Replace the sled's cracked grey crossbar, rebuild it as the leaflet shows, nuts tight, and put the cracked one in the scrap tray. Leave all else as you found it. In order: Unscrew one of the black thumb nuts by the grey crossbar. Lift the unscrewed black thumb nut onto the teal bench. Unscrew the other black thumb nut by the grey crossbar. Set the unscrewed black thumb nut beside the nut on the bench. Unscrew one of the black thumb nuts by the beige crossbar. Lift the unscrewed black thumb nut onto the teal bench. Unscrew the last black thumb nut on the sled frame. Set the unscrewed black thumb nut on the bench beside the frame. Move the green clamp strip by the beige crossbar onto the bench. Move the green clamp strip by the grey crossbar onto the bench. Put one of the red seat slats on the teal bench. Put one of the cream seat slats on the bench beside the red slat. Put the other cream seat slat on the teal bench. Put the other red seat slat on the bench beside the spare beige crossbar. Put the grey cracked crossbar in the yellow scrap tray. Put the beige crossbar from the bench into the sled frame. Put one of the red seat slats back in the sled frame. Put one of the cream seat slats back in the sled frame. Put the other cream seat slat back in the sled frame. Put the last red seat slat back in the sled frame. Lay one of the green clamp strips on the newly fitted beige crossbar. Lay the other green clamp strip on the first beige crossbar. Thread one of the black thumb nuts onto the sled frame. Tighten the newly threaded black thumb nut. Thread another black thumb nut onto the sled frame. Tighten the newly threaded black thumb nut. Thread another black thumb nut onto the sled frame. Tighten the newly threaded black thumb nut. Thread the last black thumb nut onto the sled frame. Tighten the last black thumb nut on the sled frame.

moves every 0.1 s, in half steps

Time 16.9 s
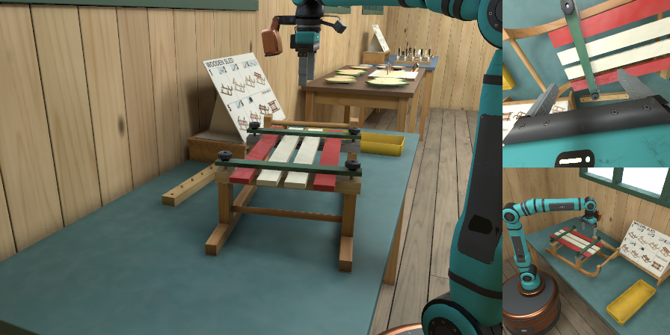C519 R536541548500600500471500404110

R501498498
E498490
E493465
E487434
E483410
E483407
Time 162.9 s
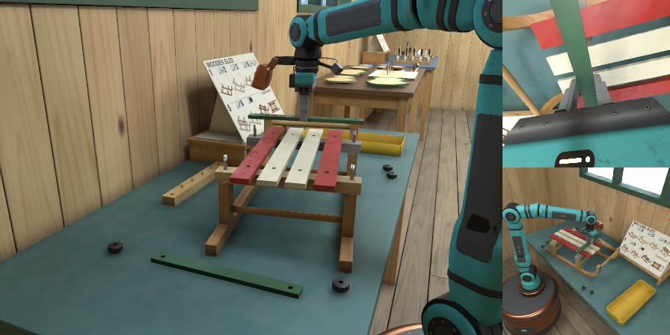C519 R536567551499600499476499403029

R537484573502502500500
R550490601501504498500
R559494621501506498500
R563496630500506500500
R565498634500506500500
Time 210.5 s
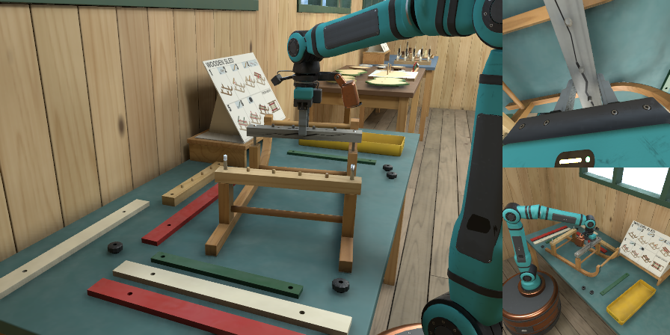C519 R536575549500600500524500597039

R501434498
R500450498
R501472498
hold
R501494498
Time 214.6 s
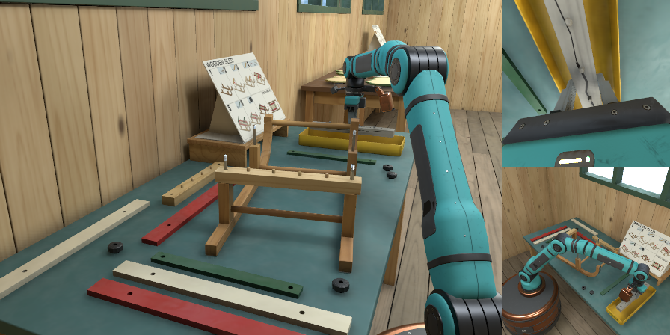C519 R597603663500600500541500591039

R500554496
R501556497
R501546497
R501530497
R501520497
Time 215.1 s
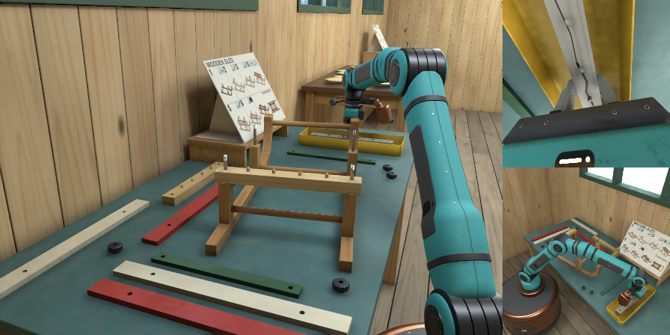C519 R597615663500600500541500591039

R501510497
hold
hold
R501500497501498502517
hold
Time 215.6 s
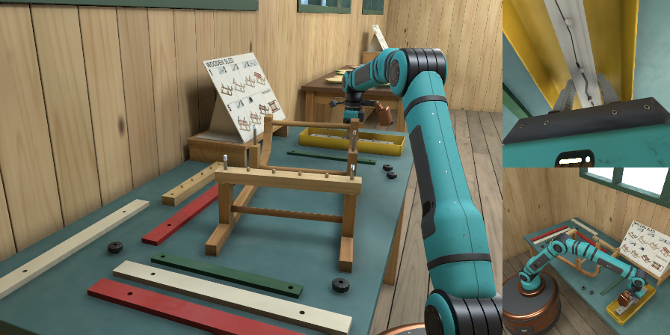C519 R597616663500600500540500591054

hold
R502496499500500500500
R501492497
R501482497
R501464497
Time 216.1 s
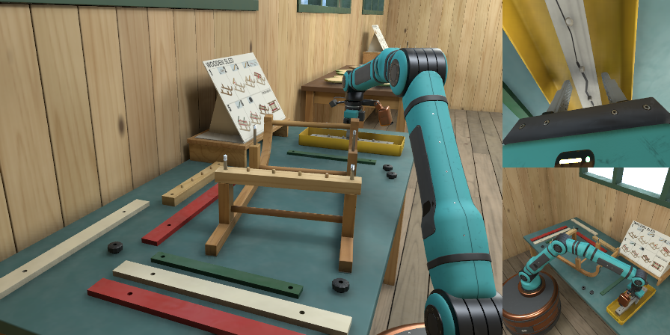C519 R597615663500600500540500592056

R501434497
R499406498
R495376493500498500500
R485360487500494500500
R472354475500488500500
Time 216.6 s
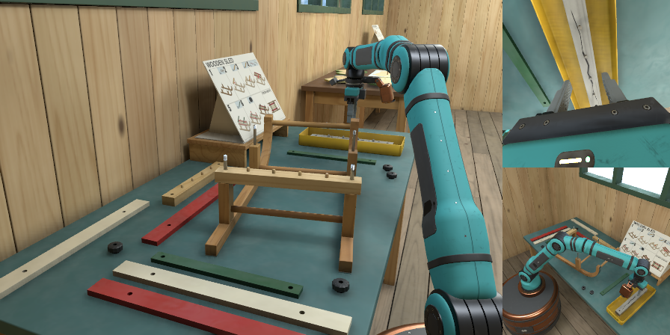C519 R596591662500600500538500592056

R454358463500482500500
R433372447500476500500
R418388434500470500500
R403410422501464502500
R394430415501462502500
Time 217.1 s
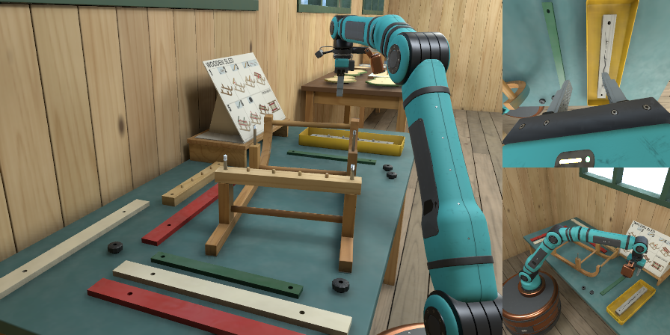C519 R578566649500600500517500599056

R385450409500460502500
R382464408500460500500
R380478405500460500500
R379488406500462500500
R379494404500462502500
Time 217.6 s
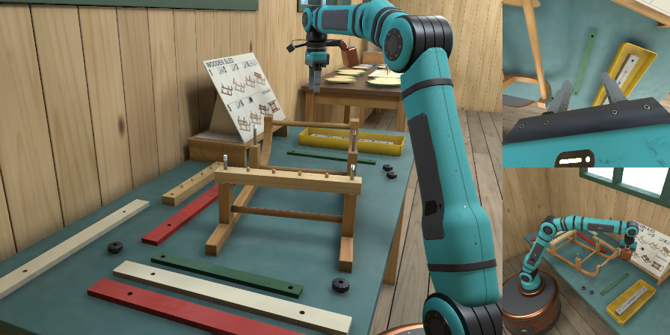C519 R551560628500600501486499599056

R378496404500460502500
R378496404500460502500
R379496405500460500500
R379496404500462500500
R379496403499462502500
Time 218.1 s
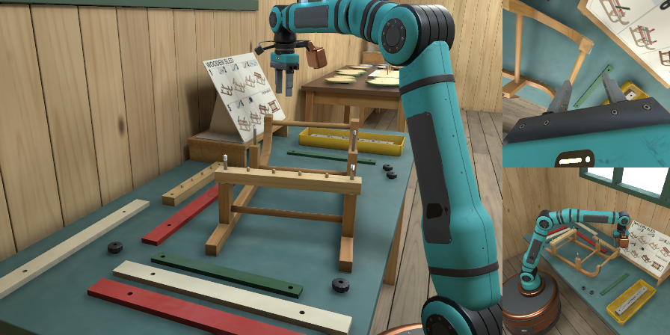C519 R523560607500600501456500590056

R379496404499460502500
R378496405499460502500
R378498405499460502500
R377500404499462502500
R377506404500462500500
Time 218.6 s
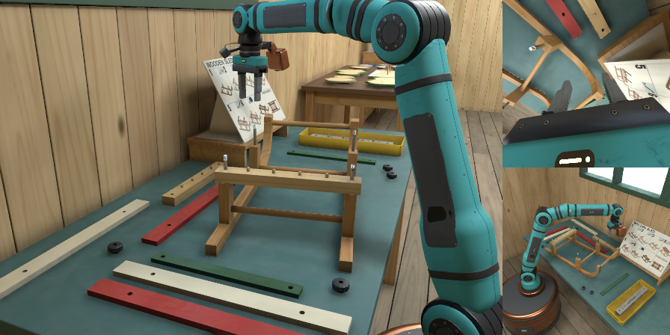C519 R495560585500600500431500572056

R378516405500462500500
R382530408499460501500
R387548412500462503500
R396570419500466503500
R406592428499472503500
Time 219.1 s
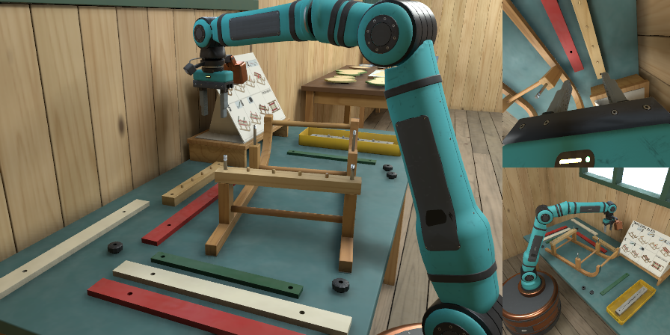C519 R469571566500600500413500549056

R424614443498478501500
R444628455500484500500
R465628470500490500500
R480614481
R492586492
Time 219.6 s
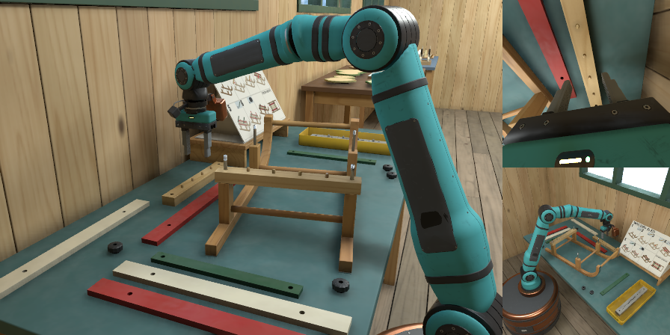C519 R459598558500600500408500540056

R498558494
R501528497501500502500
hold
hold
hold
R499510498
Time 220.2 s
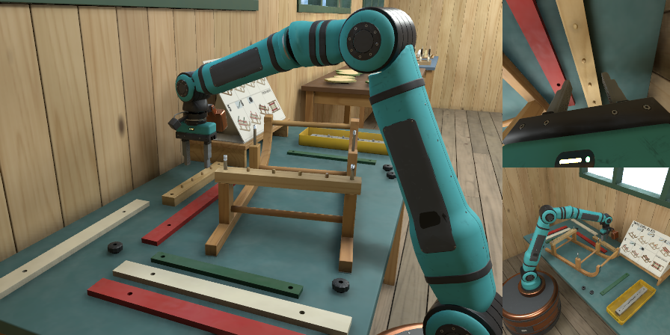C519 R459604558500600500408500540056

R500526500
R500546500
R500554500
R501550497
R501538497
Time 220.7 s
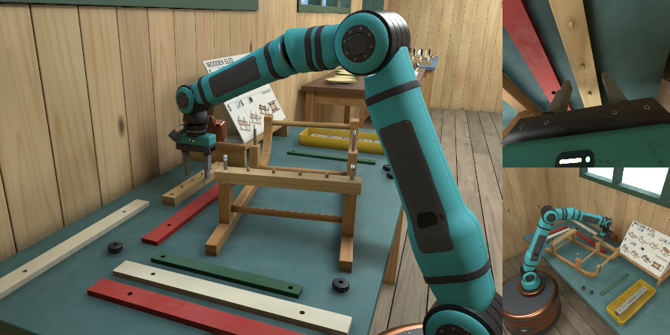C519 R458614558500600500408500540056

R501520497
hold
hold
hold
hold
R502496499500500500460
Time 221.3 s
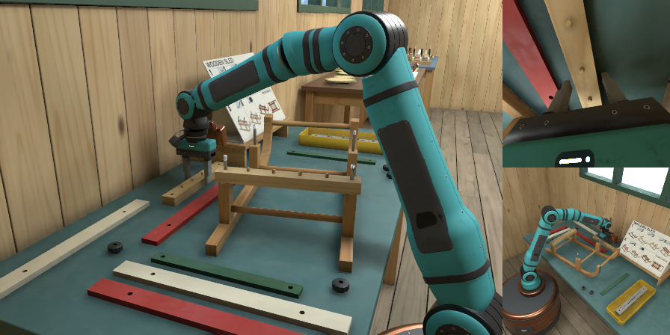C519 R458617558500600500408500540056

R502496499500500500460
R501496497500500500460
R501496497500500500490
R501496497500500500490
R501496497500500500490
hold
R501492497
R502484499
R502470499
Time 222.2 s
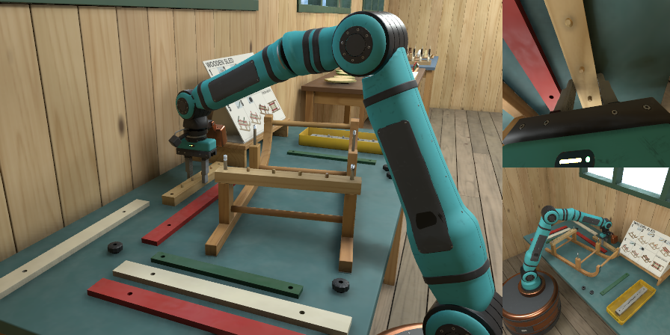C519 R458616558500600500408500540039

R502460499
R501460497
R501468497
R499480498
hold
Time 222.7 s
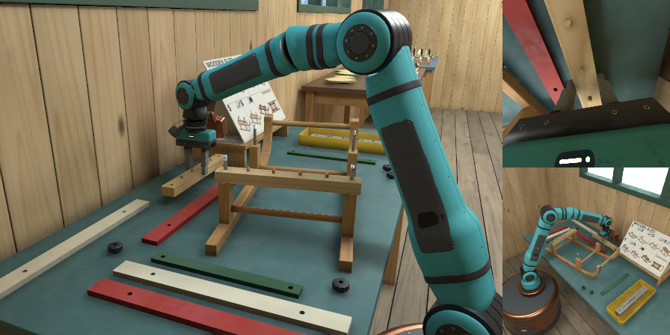C519 R459609558500600500408500540039

hold
hold
R501480497
R503460497
R506428498
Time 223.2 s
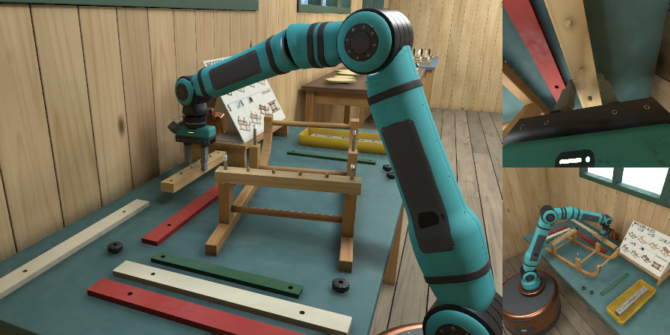C519 R458606558500600500408500540039

R512400497
R521372498
R534356494
R556356493
R577364491500504500500
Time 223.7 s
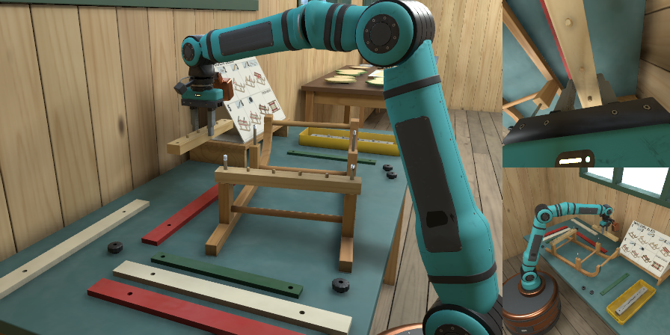C519 R466577557500600500408500540039

R600390489500520500500
R614416487500542500500
R620448487500572500500
R617470486500596500500
R613488487499612498500
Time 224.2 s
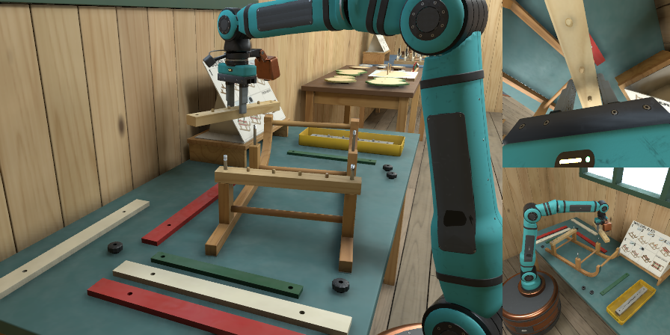C519 R491563555499600500438499578039

R613496486499616499500
R614498486499618497500
R614498487499612497500
R609502486500588498500
R598510489500558500500
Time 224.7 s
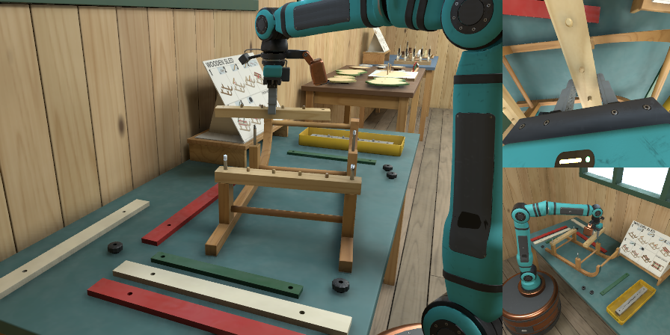C519 R516563552499600500515500599039

R571518490500530498500
R542522494
R516516496
R505506497500500500500
hold
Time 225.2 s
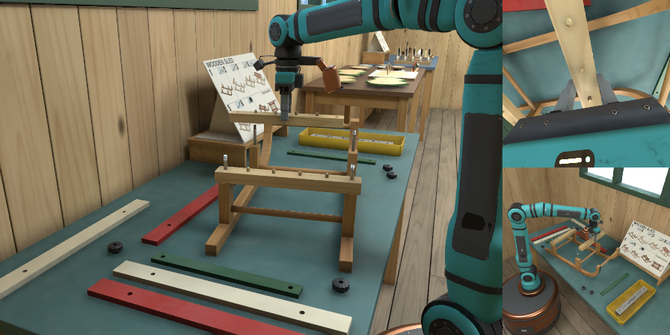C519 R523567552500600500524500597039

hold
hold
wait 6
R516498496
R533498492
R550498486
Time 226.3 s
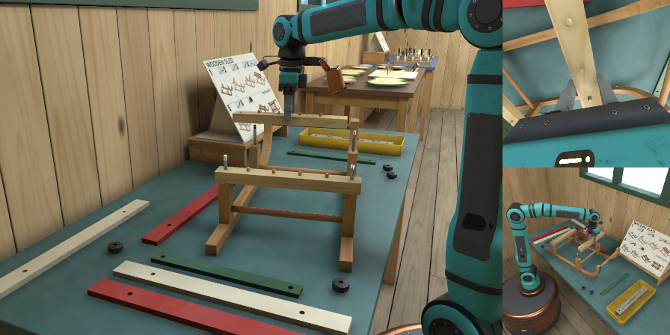C519 R526567551499600500524500597039

R558498484
R552498483
R540502488
R523506492
R509510496
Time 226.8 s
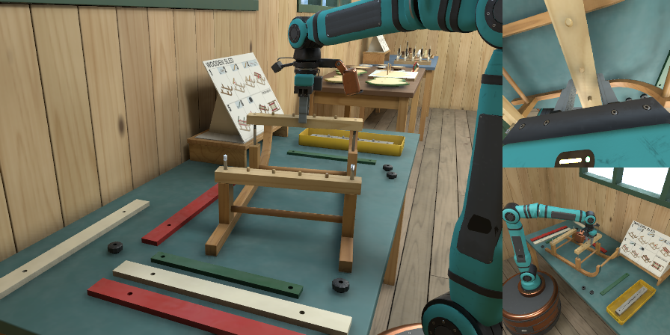C519 R535569549499600500524500597039

R503514497
R501514498
hold
hold
hold
R501502498
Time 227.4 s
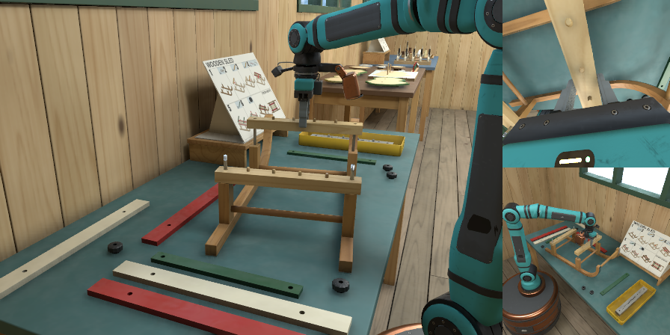C519 R536571549500600500524500597039

R501508498
R501514498
R501512498
R501508498
hold
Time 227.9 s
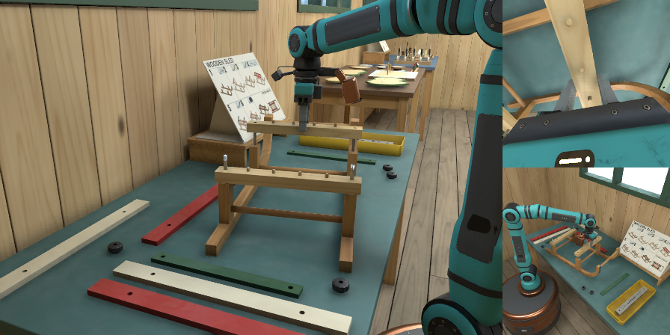C519 R536574549500600500524500597039

hold
hold
R501508498
R501520498
R501536498
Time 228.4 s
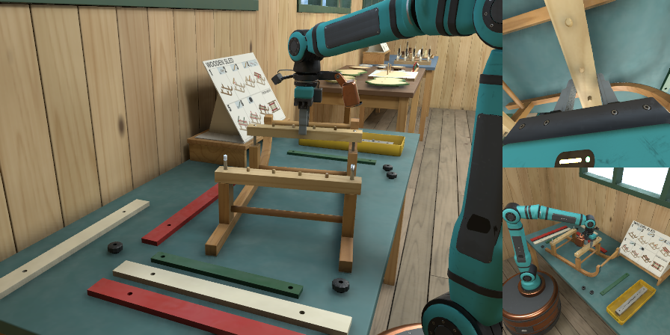C519 R536577549500600500524500597039

R500542498
R501540498
R501530498
R501514498
hold
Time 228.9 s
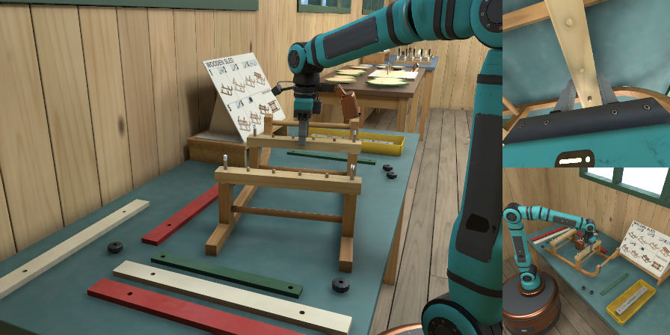C519 R536584549500600500524500597040

hold
R501502498500500500516
hold
hold
hold
R501494498
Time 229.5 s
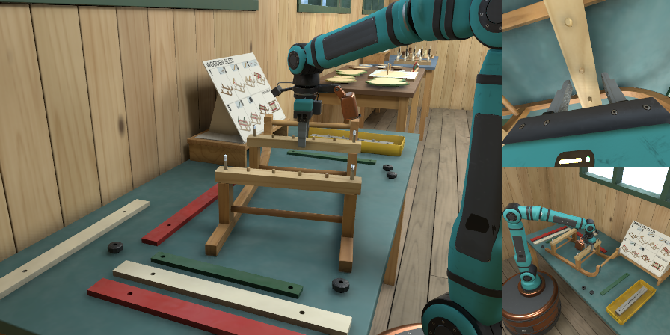C519 R536585549500600500524500597056

R501482498
R500466498
R493444496
R481430490500496500500
R449436477500484500500
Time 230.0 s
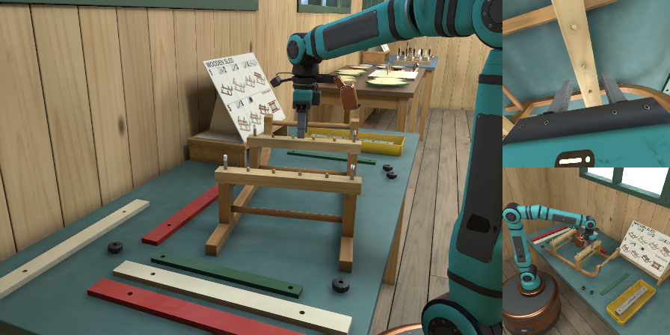C519 R534577548500600500523500597056

R415454463500470500500
R381476451500450500500
R364488444500434500500
R353498441500422502500
R352504440500420502500
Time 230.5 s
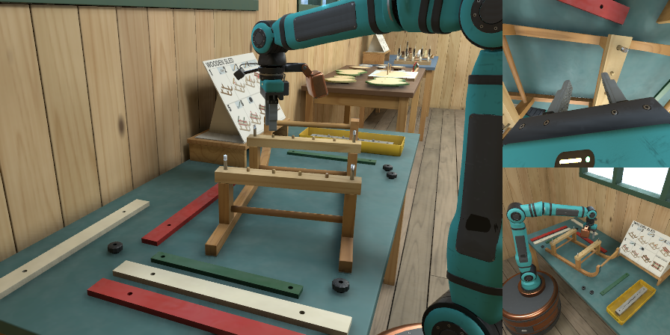C519 R509571538501600500484500599056

R354514440500418502500
R355528440499418502500
R361550443499418502500
R372574448499420502500
R394602456499424502500
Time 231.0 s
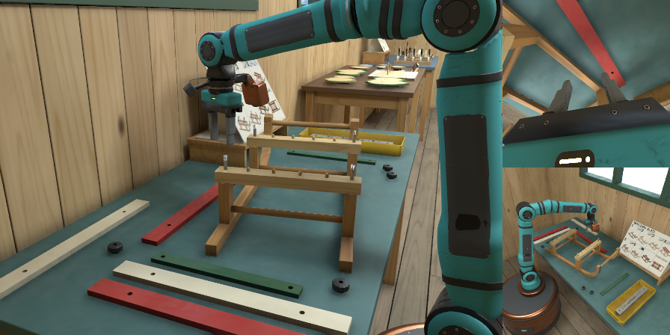C519 R477579526501600500428500569056

R416620465500432503500
R445628477500452503500
R468620486499472503500
R487594493
R498564496501496502500
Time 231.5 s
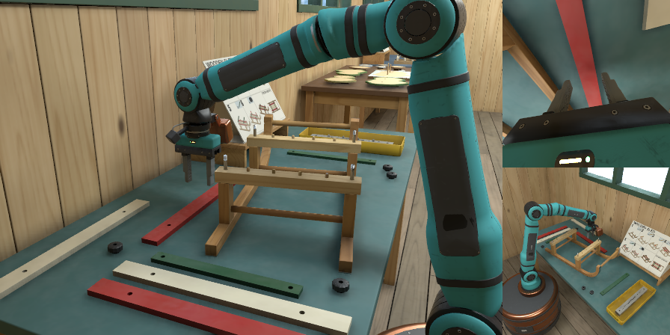C519 R464605521500600500409500541056

R501534497
hold
hold
hold
R502508499500500500493
